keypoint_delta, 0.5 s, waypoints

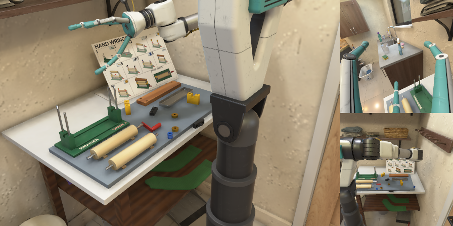R -263 284 949, -81 17 -57, -32 69 65, 175, tips 0 -96 200, 83 48 200, -83 48 200. Base. Camera 706, -1 49 87, 100 3 0

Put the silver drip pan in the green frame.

R600620580369554603601588571i500500500 B500500500
